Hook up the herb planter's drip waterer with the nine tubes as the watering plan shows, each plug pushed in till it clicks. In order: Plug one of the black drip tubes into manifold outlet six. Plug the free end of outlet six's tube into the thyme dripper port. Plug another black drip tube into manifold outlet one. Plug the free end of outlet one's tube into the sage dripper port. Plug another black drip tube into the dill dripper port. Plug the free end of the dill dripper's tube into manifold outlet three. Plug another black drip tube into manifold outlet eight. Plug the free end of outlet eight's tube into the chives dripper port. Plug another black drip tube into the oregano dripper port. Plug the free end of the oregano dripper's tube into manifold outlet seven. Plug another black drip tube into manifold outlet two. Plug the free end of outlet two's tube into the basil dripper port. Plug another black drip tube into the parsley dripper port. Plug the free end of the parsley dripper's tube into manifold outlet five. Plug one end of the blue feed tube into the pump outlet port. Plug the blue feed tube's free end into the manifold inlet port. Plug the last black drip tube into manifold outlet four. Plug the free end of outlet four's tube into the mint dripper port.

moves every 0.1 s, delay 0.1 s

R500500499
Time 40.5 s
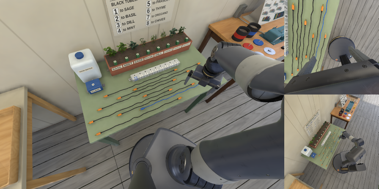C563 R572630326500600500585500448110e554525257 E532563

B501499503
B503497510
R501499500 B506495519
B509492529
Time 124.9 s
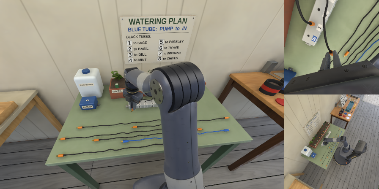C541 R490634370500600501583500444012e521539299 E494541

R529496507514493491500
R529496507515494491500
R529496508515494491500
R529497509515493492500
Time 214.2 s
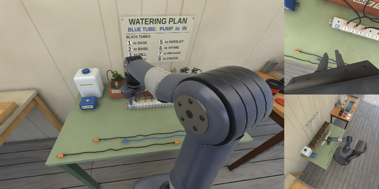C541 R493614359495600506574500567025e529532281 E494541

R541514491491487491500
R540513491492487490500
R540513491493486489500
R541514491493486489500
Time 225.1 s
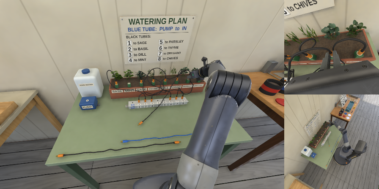C541 R589618432478569569595500531012e565555319 E494541

R500511499
R500512499
R500512499
hold
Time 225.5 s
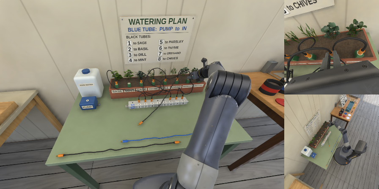C541 R589620432478568570595500531012e565556319 E494541

R500505499
R500502499
R500501499
hold
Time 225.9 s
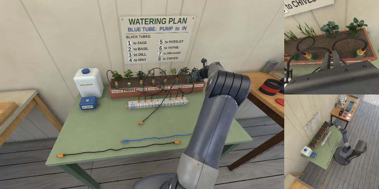C541 R589620432478569569595500531012e565556319 E494541

hold
R500500499
R500499499500500500514
hold
hold
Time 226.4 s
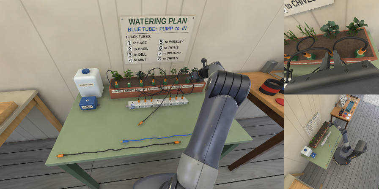C541 R589620432478569569595500531023e565556319 E494541

hold
R500498498
R502494493
R504488488
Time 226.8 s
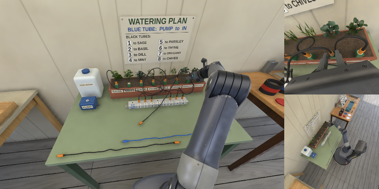C541 R589619431478569569595500531026e565555318 E494541

R505481481
R507475475499500500500
R509471469496503499500
R510471464492506498500
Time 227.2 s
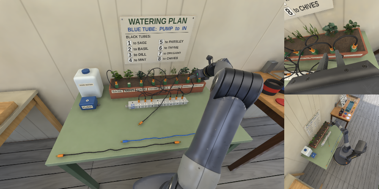C541 R592609420480571567596500529026e563548309 E494541

R508474461488508497500
R507480459486510497500
R507487457485511497500
R505495457484511498500
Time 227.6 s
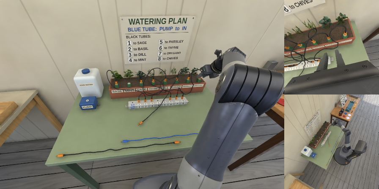C541 R596600403492583555599500515026e558540299 E494541

R499502457484511499500
R491507459484511499500
R481511464484511499500
R471514471484511500500
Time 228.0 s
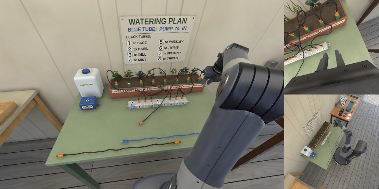C541 R592602385501594534600500497026e552536291 E494541

R465515480484510501500
R461516485484510502500
R460517489485511503500
R460517490485511503500
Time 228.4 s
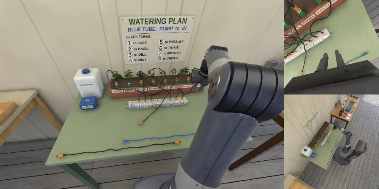C541 R576609378502599512598500481026e547536293 E494541

R461516490485510504500
R460516490485511505500
R460516490485511505500
R461515491486510505500
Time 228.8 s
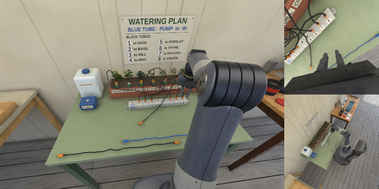C541 R558617374496599489594500465026e544538300 E494541

R460515491486511506500
R460516490486511508500
R461516490487511508500
R462515491488511508500
